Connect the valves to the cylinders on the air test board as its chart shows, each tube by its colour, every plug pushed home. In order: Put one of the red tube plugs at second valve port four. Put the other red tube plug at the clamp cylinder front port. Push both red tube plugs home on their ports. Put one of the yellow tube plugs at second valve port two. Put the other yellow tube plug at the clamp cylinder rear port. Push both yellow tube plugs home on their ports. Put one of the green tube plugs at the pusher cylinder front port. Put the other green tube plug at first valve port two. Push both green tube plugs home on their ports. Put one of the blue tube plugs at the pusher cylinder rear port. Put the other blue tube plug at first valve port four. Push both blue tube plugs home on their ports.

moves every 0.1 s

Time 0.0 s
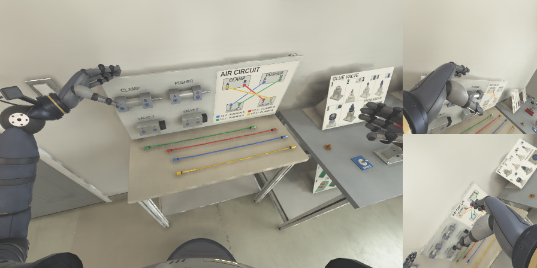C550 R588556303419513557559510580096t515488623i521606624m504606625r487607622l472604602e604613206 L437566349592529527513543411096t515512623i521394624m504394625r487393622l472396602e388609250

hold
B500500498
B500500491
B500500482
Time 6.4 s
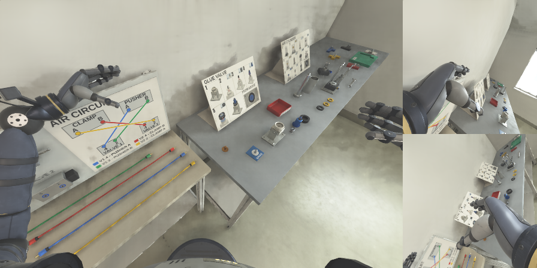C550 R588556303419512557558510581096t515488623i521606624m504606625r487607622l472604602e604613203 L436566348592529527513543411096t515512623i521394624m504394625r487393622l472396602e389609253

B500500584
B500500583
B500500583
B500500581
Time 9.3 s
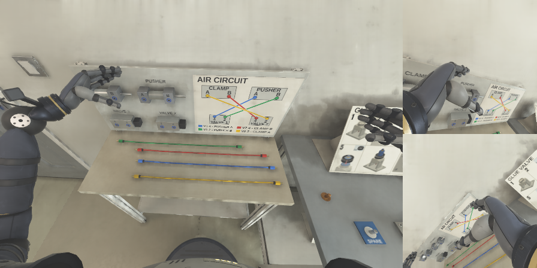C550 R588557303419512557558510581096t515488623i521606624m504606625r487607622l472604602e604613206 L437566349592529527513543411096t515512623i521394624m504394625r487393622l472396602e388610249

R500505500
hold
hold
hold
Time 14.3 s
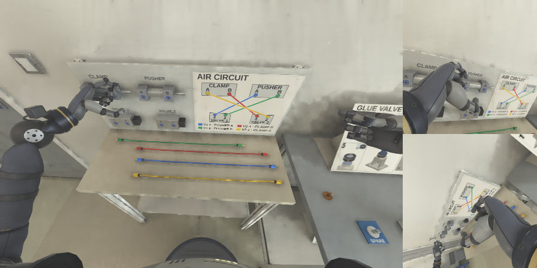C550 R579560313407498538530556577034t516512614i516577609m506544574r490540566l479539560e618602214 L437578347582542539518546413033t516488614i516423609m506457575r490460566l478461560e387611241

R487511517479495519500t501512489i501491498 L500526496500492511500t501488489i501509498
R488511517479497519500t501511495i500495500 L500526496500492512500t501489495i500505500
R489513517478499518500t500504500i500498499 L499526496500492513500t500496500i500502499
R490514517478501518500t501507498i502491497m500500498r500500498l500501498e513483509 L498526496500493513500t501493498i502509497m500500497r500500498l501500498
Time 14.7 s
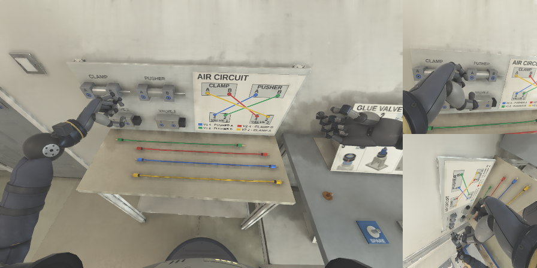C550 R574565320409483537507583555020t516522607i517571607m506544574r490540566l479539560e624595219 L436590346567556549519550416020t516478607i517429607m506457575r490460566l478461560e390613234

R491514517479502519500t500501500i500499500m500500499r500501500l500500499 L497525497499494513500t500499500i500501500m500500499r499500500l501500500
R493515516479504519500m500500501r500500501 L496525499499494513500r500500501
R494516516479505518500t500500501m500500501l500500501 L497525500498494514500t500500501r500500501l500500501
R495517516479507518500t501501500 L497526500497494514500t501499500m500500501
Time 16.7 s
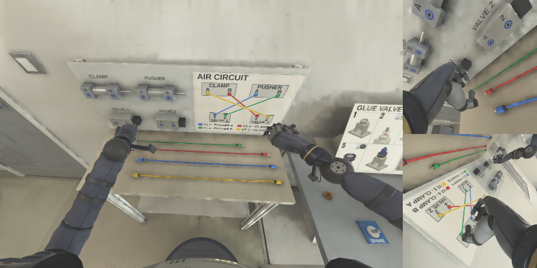C550 R573608347513502599402518513017t517524606i517570608m506544574r490540566l479539560e632584231 L426636352470592527503529404017t517475607i517430608m506457574r490460566l479461560e409625245

R501527498487519517500 L500506506494497513500
R495526496487519517500 L501505505494497513500
R490525495488519517500 L501504504494497513500
R489522496490522515500 L502503502493498513500
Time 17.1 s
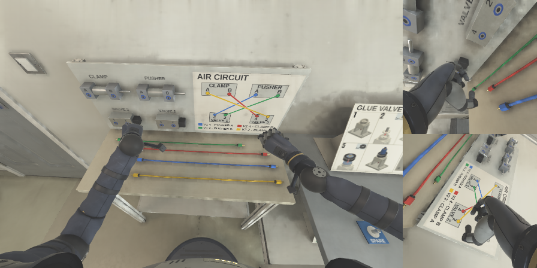C550 R571620345537526589408498539017t517524606i517570608m506544574r490540566l479539560e631585237 L425638354452586517502520402017t517475607i517430608m506457574r490460566l479461560e413625253

R492519498492524512500 L502503501493499513500
R495517499493526510500 L502504500493500513500
R497516500493527509500 L503505499493500513500
R498515501493527508500 L503506498493500513500
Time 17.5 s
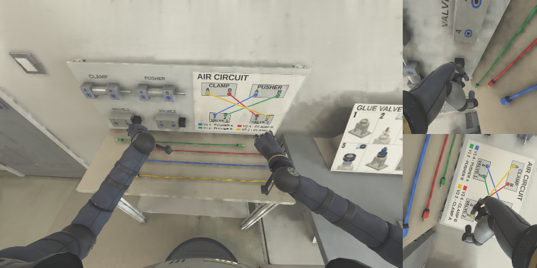C550 R571629344563542565431491572017t517524606i517570608m506544574r490540566l479539560e619603242 L426640353436576508499510400017t517475607i517430608m506457574r490460566l479461560e416625258

R498514502494527508500 L502508498493500512500
R500514502494527507500 L500512500494501511500
R502514503494528507500e458528519 L497515503495501510500
R503516504494528507500e458522521 L495517505496500506500
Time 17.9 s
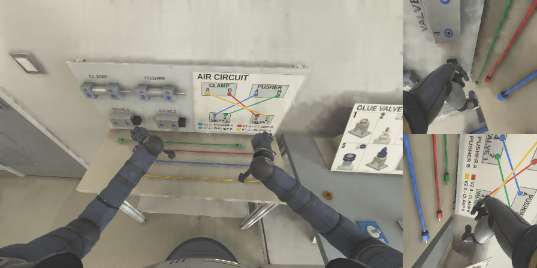C550 R571636344577555531467493594017t517524606i517570608m506544574r490540566l479539560e601618249 L425645354424565502498501400017t517475607i517430608m506457574r490460566l479461560e418624261

R504518505494528507500 L494517506498500503500
R507522506494526506500 L494515506
R509526507495523505500 L494513505
R511528509497515504500 L495511504
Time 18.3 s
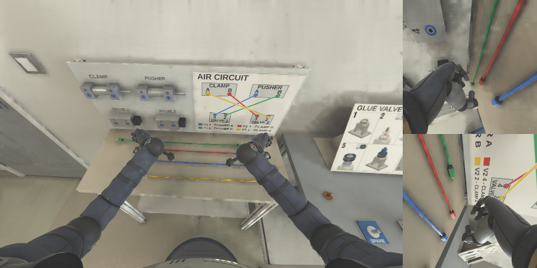C550 R575646345577564498503500600017t517524606i517570608m506544574r490540566l479539560e585624257 L423651356423564502498500400017t517475607i517430608m506457574r490460566l479461560e419624262

R513526510499507502500 L496509504
R511521508 L497506503
R508514506 L498504502
R504507503
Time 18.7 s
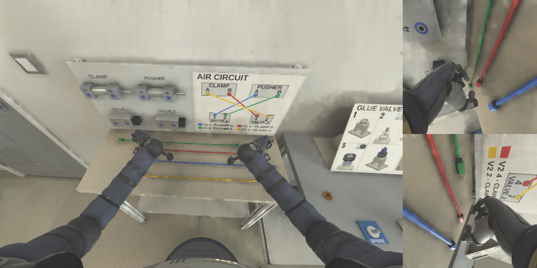C550 R579655348576564495507500600017t517524606i517570608m506544574r490540566l479539560e582624258 L421654357423564502498500400017t517475607i517430608m506457574r490460566l479461560e418624262

L499501500
hold
hold
R502505501 L501504499500502500500
R503509503 L501509498500504500500
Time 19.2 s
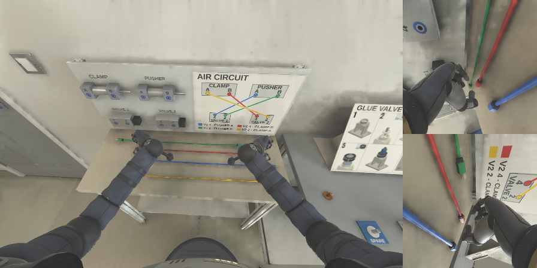C550 R579656349576564495506500600017t517524606i517570608m506544574r490540566l479539560e583624258 L421655357423564503497500400017t517475607i517430608m506457574r490460566l479461560e418624262

R502512502 L501513499
R500511501500499500500 L500514499
R500510500 L500512500500501499500
R500507500 L500509500
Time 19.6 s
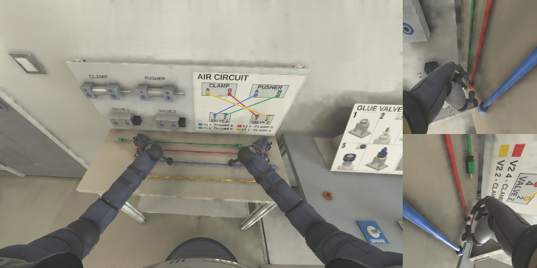C550 R580660349576564496506500600017t517524606i517570608m506544574r490540566l479539560e582624258 L421660357424564505494500400017t517475607i517430608m506457574r490460566l479461560e418625260

R500504500
L500501499
Lt500501500
L500501500
Rt501504501i501496500 Lt501496500i501504500
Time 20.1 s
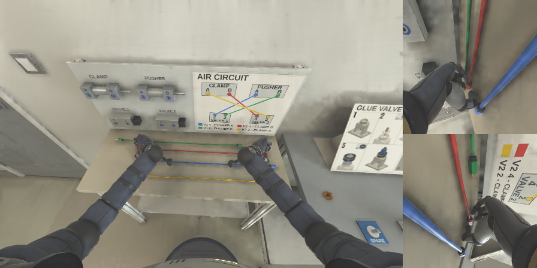C550 R580661350576564496505500600017t517524606i517570608m506544574r490540566l479539560e582624258 L421662357424565505493500400017t517475606i517430608m506457574r490460566l479461560e418625260

Ri501495500 Li501505500
Rt501504500
R500501500t501503500i501495500 Li500505500
Ri500495500 Lt500498500i500505500
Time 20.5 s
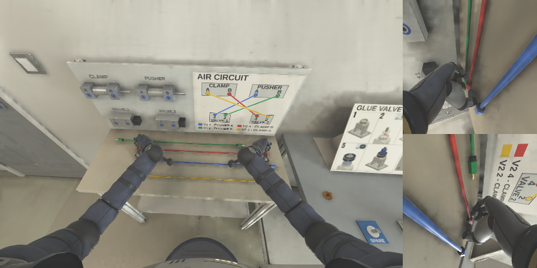C550 R580661350576564496505500600011t517528606i518565608m506544574r490540566l479539560e582624258 L422661357424565505493500400010t517471606i518435608m506457574r490460566l479461560e418625260

Rt500502500i500495500 Li500505500
Rt500502500i500495500 Lt501497500i501505500
Rt501503500i501495500 Lt501497500i501505500
Rt501504500i501495500 Lt500497500i500505500
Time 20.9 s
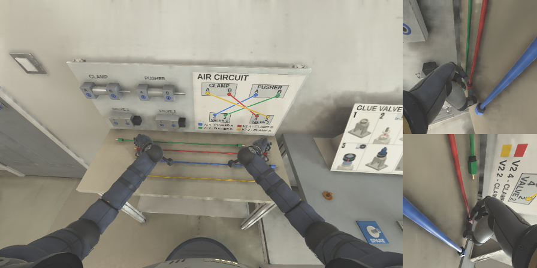C550 R580661350576564496505500600006t517531607i518560608m506543574r490540566l479539560e582624258 L422661357424565505493500400006t518469606i518439608m506457574r490460566l479461560e418625260

Rt501503498i501496498r500500499 Lt500497499i500504498l500500499
Rt501511494i502489493m500500497r500500497l500500498 Lt501489494i502511493m500500497r500500497l500500498
Rt502519489i504482487l501500497 Lt502481489i504518487l501500497
R500501500t502520489i504481487m500500497r500500497 L500500500t503480488i504519487m500500497r500500497
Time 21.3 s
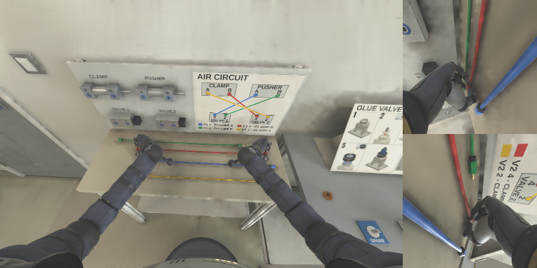C550 R580661350576564496505500600003t517533606i518558607m506544572r490540564l479539558e582624258 L421661357424565505493500400003t517467606i518441607m506457572r490460564l479461558e418625260

R499496500t503521488i505480487m500500497r500500497l501501497 L501495500t503479488i505520487m500500497r500500497l501499497
R498490500m500500497r500500497 L502490500m500500497r500500497
R498487500t502516491i504483490m500500497r500500497l500500498 L502487500t501484492i503516491m500500497r500500497l500500498
R499488500t500512494i502487493m500500497r500500497l500500498 L501488500t500488494i502513493m500500497r500500497l500500498
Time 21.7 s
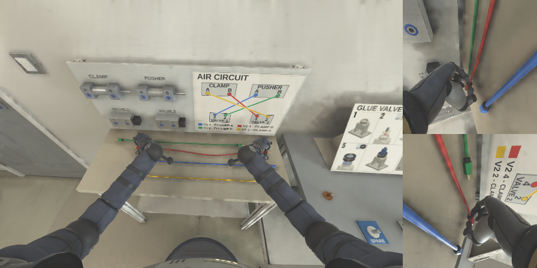C550 R579658349576564496505500600002t519534606i518558608m506544568r490540561l479540555e582624258 L422658357424565505493500400002t519466606i518442607m506457568r490460561l479460555e418625260

R500492500t500508496i502490495m500500497l500500498 L500492500t500492496i502510495m500500497l500500498
Ri500490494m500500497r500501497l500501498 Lm500500497r500499497l500499498
Rm500500497l500501498 Lm500500497l500499498
hold
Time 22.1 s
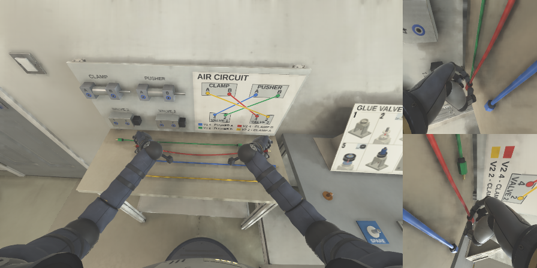C550 R579656349576564496505500600002t518534606i519558608m506544565r491541558l479541552e582624258 L422656357424565505493500400002t518466606i519442608m506457565r490459557l478459552e417624260

Rm500501498r499501499l500501498
Lm500499499r499499499l500499499
R499499500 L500499499
R498492501499499500500r500502499e504498504 L500491499499501501500
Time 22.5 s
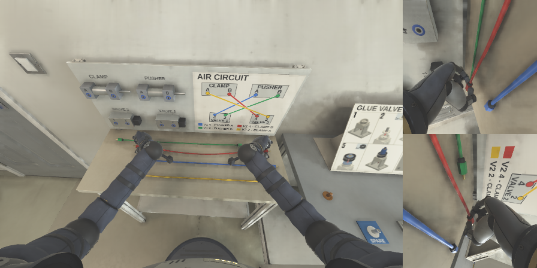C550 R579656349576564496506500600003t518534606i519558608m506545563r490541557l478542551e582624259 L422656357424565505493500400003t518466606i519442608m506456563r490459556l478458551e417624260

R496483501499498500500 L498481498498503501500m500499500r500498499e489496501
R493474501497495500500 L497468497497506500500e482492501
R489467502496493500500 L496459495496509499500
R484465503495490501500 L496458495494513500500t501490494
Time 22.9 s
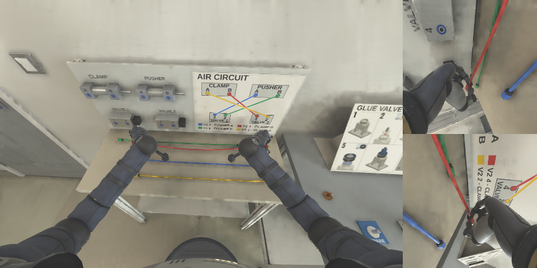C550 R576645350577564499498504600003t518534606i519558608m506545563r490543556l478542550e584622261 L421643356424565509484496401003t518466606i519442608m506455563r490457556l478458551e411622261

R479467503493488501500 L496460496493515500500t501488493i503512493
R476471503492487501500 L496464496493516500500t501485492i503514492
R475475503492486501500 L496468497492516500500t501484491i501516490
R474477503493486501500 L497472497492517500500t502482489i498517488
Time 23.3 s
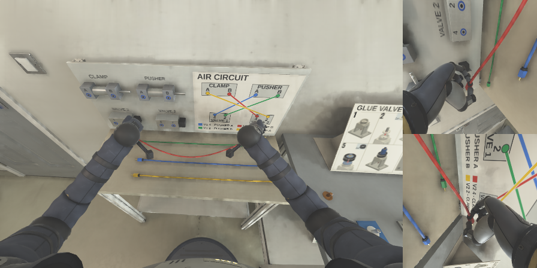C550 R566633352575566507479514597003t518534606i519558608m506545563r490543556l478542550e583620268 L420628354427566520461485409003t518466606i519442608m506455563r490457556l478458551e401615262

R473478502493486501500 L497472497493517500500t503480488i504520487
R469481501494486502500 L496474497493517499500
R464484501495485503500 L496474498494517498500
R458488500497483504500 L495475499496517497500
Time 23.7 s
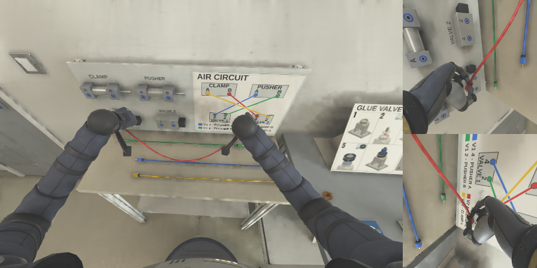C550 R552624353571568517458522588003t518534606i519558608m506545563r490543556l478542550e579618274 L419616354435569532439477424002t519466606i518442608m506455563r490457556l478458551e391608264

R454492499499483505500 L495477499497517496500
R451496498500483506500 L495479499498517495500
R449499497501483507500 L494481499499516495500
R449502497502483507500t500509495i502489493e488502502 L494484500500515495500
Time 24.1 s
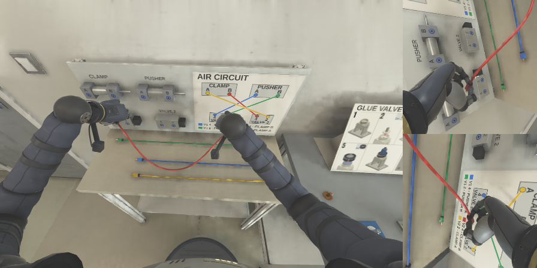C550 R530622353559574534435518574003t518534606i519558608m506545563r490543556l478542550e572618276 L417607354449573545421479443002t519466606i518442608m506455563r490457556l478458551e383600262

R450504497503484507500e497497507 L495486500501514494500
R450506497503484508500t500512494i503487492e499495507 L495486501501514493500
R450506497503484509500t500514493i503485490e500493509 L494486501501514494500
R449507497503484509500t501516491i504483488e497495507 L494487501501514494500
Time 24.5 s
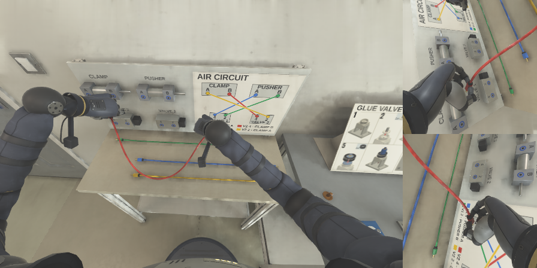C550 R507625353540577549418507556003t518534606i518558608m506545563r490543556l478542550e570616280 L415601355466576555409488461002t519466606i518442608m506455563r490457556l478458551e379596259

R450507497503484509500t501518490i504481487 L495488501501514494500
R450507497503484509500t502520488i504480485 L494487501501513494500t501482489i504518488
R450507498503484508500 L494487501501513494500t501480488i505519486
R450507499503484508500 L495488501501514493500
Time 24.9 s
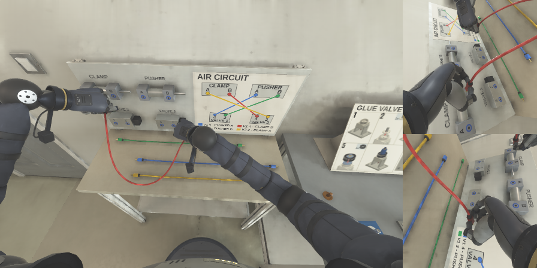C550 R484628352518578560406495535002t518534606i519558608m506545563r490543556l478542550e564616281 L413595355485578561402497481002t519466606i518442608m506455563r490457556l478458551e377593258

R451507500503484509500 L495488503501514493500t500482489i504518488m500500499
R451509502504485510500 L496490505501513494500t501480488i505519486
R452510506504486511500 L496494507501511494500t501482489i504518487
R460513514503489511500 L499503511501509494500t500486492i503515491l500500499
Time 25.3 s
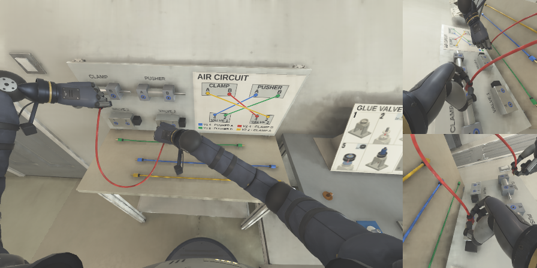C550 R461631353493576565403480513002t518534606i519558608m506545563r490543556l478542550e556615283 L412591357505577564400507500002t519466606i518442608m506455562r490457556l478458551e378592262

R470514523502493512500 L502512516501506494500t499490495i502511494m500499499r500499499l500499499
R482512527501496510500 L505514520500503496500t499492496i502509495
R493508527501499507500 L505511521499500498500
R500504522501500504500 L503506518500500499500i502510494m500501501l501501501
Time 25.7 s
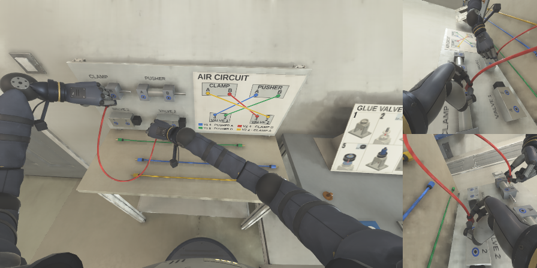C550 R452636363479572566406467506002t518534606i519558608m506545563r490543556l478542550e551610288 L414596365514576563401513506003t518466606i519442608m506454561r490456555l478457550e383594269

R502502514t501518490i504481486 L502502513
R501500507t500514493i503484490m500501499r500501499 L500499506r500501501
Rt500509496i502488493m500501498l500501499 L500499501500499500500
R500499500t500508496i502490493m500501499l500501500
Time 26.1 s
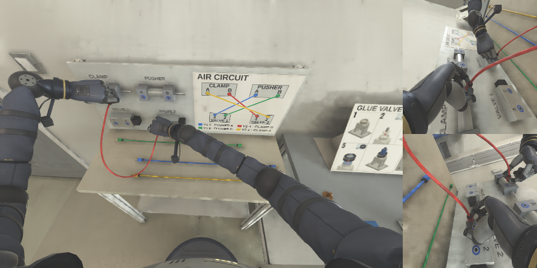C550 R452637368478572566406466506003t518534606i518558608m506545562r490544555l478542550e550608291 L414597369514576563401514506003t517466606i518442608m506455562r490457556l478458551e385594272

hold
Rm500500501l500499501
hold
hold
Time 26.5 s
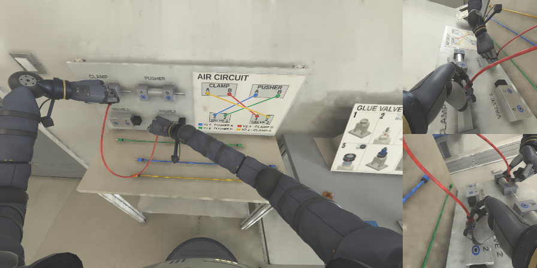C550 R452636368478572566406466506003t518534606i519558608m506546562r490544555l478542551e550608291 L414597369514576564401514506003t517466606i518442608m506455562r490457556l478458551e384594272

hold
R502499503 L499500503
R503499507 L499501506
R503499506 L500501505
R501501503 L500501503
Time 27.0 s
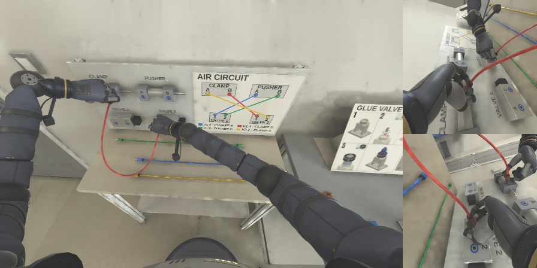C550 R453636370478572566406466506003t518534606i519558608m506546562r490544555l478542551e551607292 L414597371514576563401514506003t517466606i518442608m506455562r490457556l478458551e385594274

R500500502 L500500502
R500499503 L500499502
R501499503 L500498503
R502500504 L500498504
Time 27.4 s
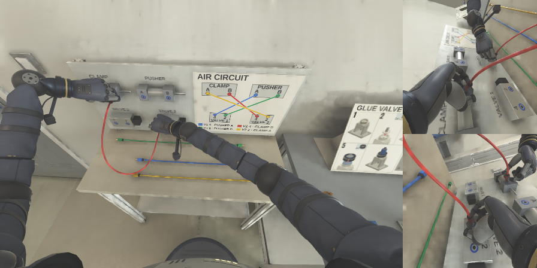C550 R453636371478572566406466505003t518534606i519558608m506546562r490544555l478542551e551606293 L414597372514576563401514506003t517466606i518442608m506455562r490457556l478458551e386593275

R502500505 L499498505t501489494i502512493
R502500506t500509496i502488493r500499501 L499498506t501487493i503514492
R503500507t500511495i502486492 L499499508t502485491i504516490
R502500508t500513493i502485490 L499499508t502483490i504518488
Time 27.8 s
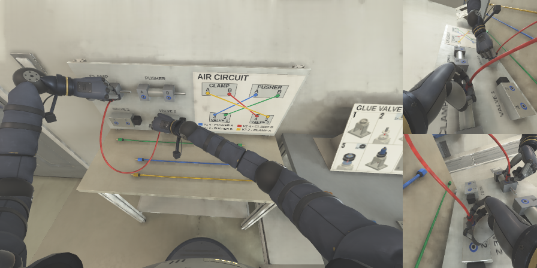C550 R453636373478572566406466505003t518534606i521558607m506546562r490543556l478542551e550604295 L414597374514576563401514506003t518466606i518442608m506455562r490457556l478458551e386593277

Rt500516492i501483489 L499500506t502481489i505519487
Rt501518490i502481487 Lt501480488i504520486
R502501505t502520489i504480486
hold
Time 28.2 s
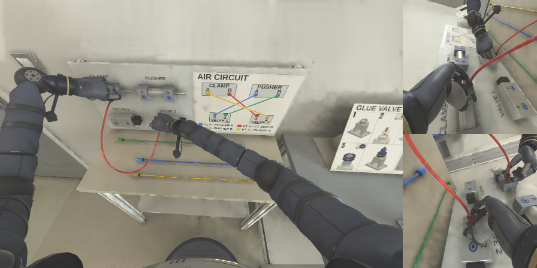C550 R453636373478572566406466505003t518534606i519558607m506546562r490543556l478542551e550604295 L414597374515576563401514506003t519466606i519442608m506455562r490457556l478458551e387592278

hold
hold
L499500505
hold
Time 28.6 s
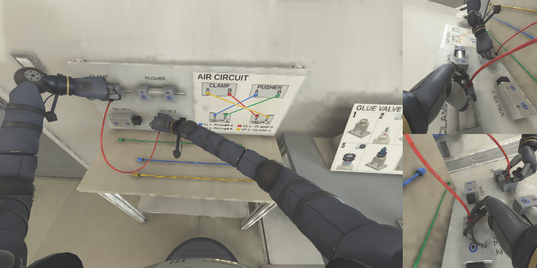C550 R453636373477572566406466505003t518534606i518558607m506546562r490543556l478542551e550604295 L414597374515576563401514506002t519466606i519442608m506455562r490457556l478458551e387592278

hold
hold
R502500504t501516492i504483489 L500500503t500484491i502517489
R502500502t500506497i501493496 L501500502t500494497i501507497
Rt500499500i500501500 L501500501t500501500i500499500
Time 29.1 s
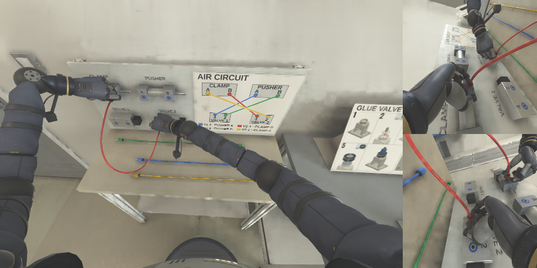C550 R453636373478572566406466505003t518534606i518558608m506546562r490543556l478542551e551604294 L414596374514576564401514506003t519466606i520442608m506455562r490457556l478458551e387593277

R501500501t500498500i500502500 L501500500t500502500i499498500
R501500500t500496501i500503500 L501500499t500504501i499497500
R500500497t500495501i500504500 L500500497t500504501i500496500
R499501488t499495500i499505500m500499505r500498504l500499501 L498500490t499505500i499495500m500501505r500501502l500501501
